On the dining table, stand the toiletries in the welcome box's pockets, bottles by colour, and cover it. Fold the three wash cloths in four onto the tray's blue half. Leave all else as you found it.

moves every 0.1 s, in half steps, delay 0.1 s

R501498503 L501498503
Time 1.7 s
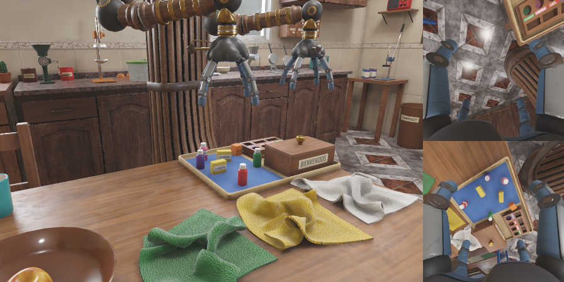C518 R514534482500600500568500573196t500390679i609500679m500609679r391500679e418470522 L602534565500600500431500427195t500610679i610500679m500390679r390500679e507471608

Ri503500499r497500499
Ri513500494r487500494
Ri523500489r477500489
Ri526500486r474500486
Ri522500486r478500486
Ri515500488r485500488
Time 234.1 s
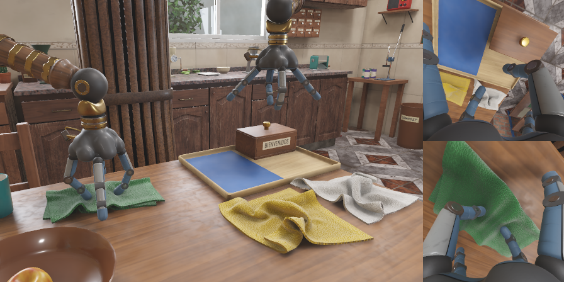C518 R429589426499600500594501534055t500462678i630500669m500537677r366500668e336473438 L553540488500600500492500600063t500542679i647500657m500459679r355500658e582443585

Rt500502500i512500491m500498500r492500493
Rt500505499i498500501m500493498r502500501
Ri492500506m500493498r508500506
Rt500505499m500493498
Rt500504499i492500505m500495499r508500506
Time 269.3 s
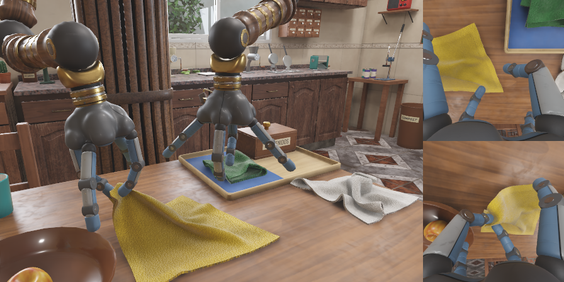C518 R454566383518598499598482494003t500487675i616500677m497510674r385500677e368493459 L510564408499600500527501596065t500543679i647500657m500458679r355500658e556456495

Rt500505498
hold
Rm503492495 L501498502
R501498504t500506497m503491495 L503498503
hold
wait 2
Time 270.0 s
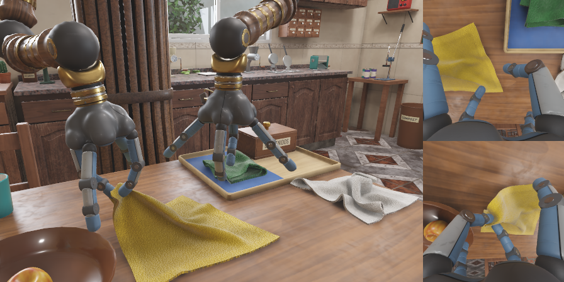C518 R454566383518598499598482494003t500487676i616500677m497510674r385500677e368493459 L510563408499600499527501596065t500543679i647500657m500458679r355500658e556456495

R499498502501496498500 L493502504500498500500
R498496501500494500500 L486506507
R498496501500492500500m503490495 L477512508500496500500
R499494502500488500500 L470516513500494500500
R498494501500484500500 L459522516501492498500
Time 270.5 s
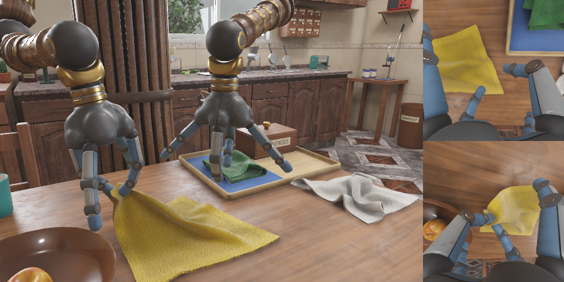C518 R454566383518598500598482498003t500487676i616500677m497510675r385500677e368493458 L507565409499600500525501597065t500543679i647500657m500458679r355500658e555458495

R496492499500482500500t500507496m503490494 L452526516501492498500e474516489
R496492499500484500500 L452526516500492500500
R498494501500486500500 L454526517500492500500
R499494502500490500500 L452526518500490500500
R499496502500494500500 L454526519500490500500
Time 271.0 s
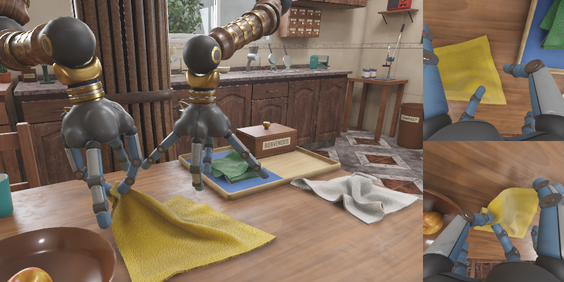C518 R454565383518598503597482513003t500487676i616500677m497509675r385500677e365491453 L495573413500600500518500598065t500543679i647500657m500458679r355500658e548463494

L457526515500494500500
L464526509498496499500
L470526504
L477526500e473506485
L482526499e473502485
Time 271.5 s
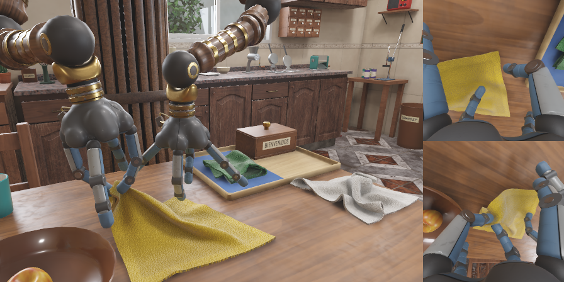C518 R454564383518598503597482515003t500487676i616500677m496509675r385500677e365491453 L484580416501600500512500599065t500543679i647500657m500458679r355500658e540468494

L484526500e474506489
L487522501
L494518500
L498510501
L499506502
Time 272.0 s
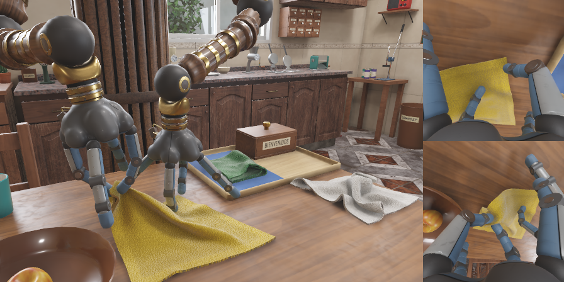C518 R454564383518598503597482515003t500487676i616500677m496509675r385500677e365491453 L480588415501600500512500599065t500543679i647500657m500458679r355500658e533470491

hold
L501500502
hold
hold
L498498501
L489500501
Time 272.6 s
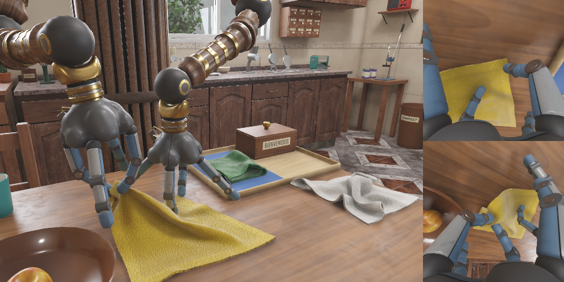C518 R454564383518598503597482515003t500487676i616500677m496509675r385500677e365491453 L480588415500600500512500599065t500543679i647500657m500458679r355500658e533470491

L481500501
L485504502
L495506503
L501504502
L501502502m500499500
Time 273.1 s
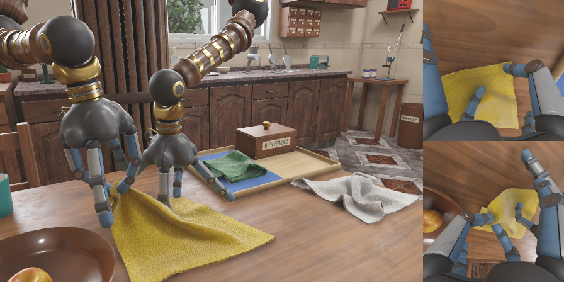C518 R454564383518598503597482515003t500487676i616500677m496509675r385500677e365491453 L477590414501600500512500599065t500543679i647500657m500458679r355500658e530471490

L501502504
L501502504
hold
hold
L501504504m499498501
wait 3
Lt500499500i499500501m499501500
Lt500496499i496500503m500506499r501500501
Lt500493498i493500506m500510497r506500505
Lt500493498i492500506m500510497r510500508
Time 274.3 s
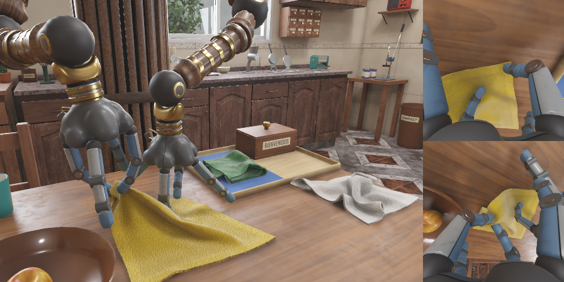C518 R454564383518598503597482515003t500487676i616500677m496509675r385500677e365490452 L477590414500600500512500599063t500542678i645500658m500459678r355500658e530471490

Lt500495499i492500506m500507498
Lt500496499i492500506m500505499r508500506
L499502502i492500505r508500506
Lt500497500i492500505m500503500r508500505
Lt500499500i492500505m500501500r508500505
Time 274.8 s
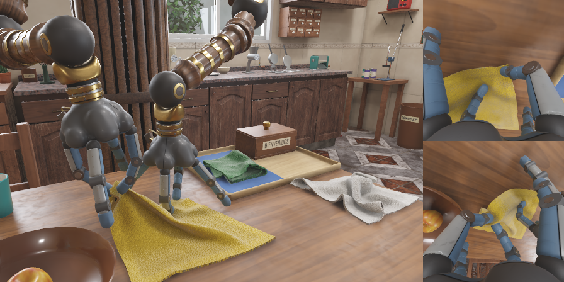C518 R454564383518598503597482515003t500487676i616500677m496509675r385500677e365491453 L477591414500600500512500599044t500533676i633500667m500469675r367500668e530471490

L501502504t500501501i492500505m500499501r504500503
L501504504m500497502r503500501
Lt500502502i499500500m500496502r498500498
Lt500503502i506500497m500496502r493500495
Li510500494m500495502r492500495
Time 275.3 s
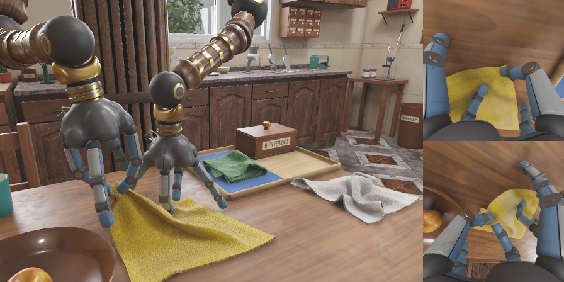C518 R454564383518598503597482515003t500487676i616500677m496509675r385500677e365490453 L477591414500600500512500599042t500532676i623500673m500470676r375500673e530471490

Lt500500501m500500501
Li501500499r502500501
Lt500498500i494500503m500504500r504500503
Lt500497499i492500505m500505499r507500504
L501502502t500497499i492500505r508500505
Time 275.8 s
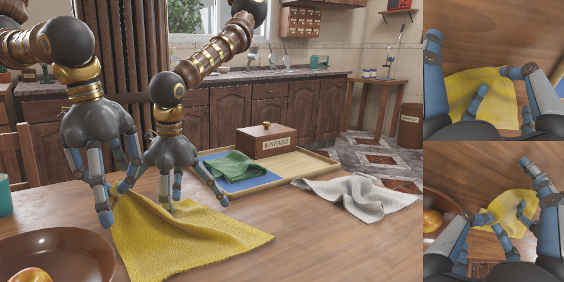C518 R454564383518598503597482515003t500487676i616500677m496509675r385500677e365490452 L477590414500600500512500599041t500531677i630500669m500470676r369500669e530471490

Lt500497499i492500504m500504499
L501502504i492500504r506500503
L501504504t500498500i493500503
Lm499502500r504500502
Lr504500502
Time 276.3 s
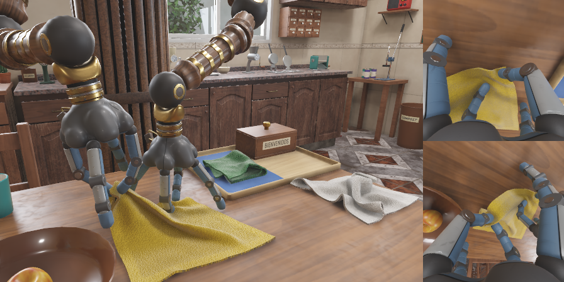C518 R454564383518598503597482515003t500487676i616500677m496509675r385500677e365491453 L477591414500600500512500599032t500527676i618500676m501475675r379500675e530471490

Lt500499500m499502500r504500502
Li499500501r503500501
Lt500499500
L501504504m500502500r501500500
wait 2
Lt500499501
Lm499501500
hold
Lt500499500m499502500
hold
Lm499502500
Lm499502500
hold
L501504504
Lt500496499i501500499m499506497r499500500
